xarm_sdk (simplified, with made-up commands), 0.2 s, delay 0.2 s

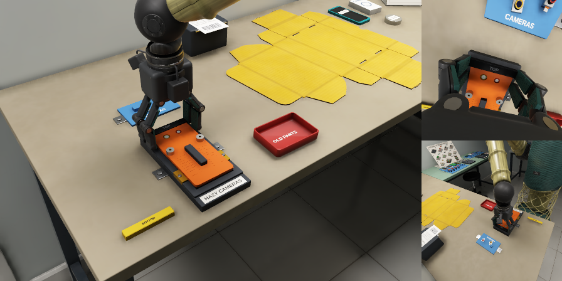R 796 89 34, 0 -1 -100, 12 -99 1, 88. Base. Camera 205 328 536, 67 -37 -64, -48 -88 1
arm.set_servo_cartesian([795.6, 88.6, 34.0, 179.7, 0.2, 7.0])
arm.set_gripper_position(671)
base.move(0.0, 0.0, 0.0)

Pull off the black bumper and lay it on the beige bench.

arm.set_servo_cartesian([795.9, 88.5, 52.8, 179.8, 0.2, 6.9])
arm.set_gripper_position(602)
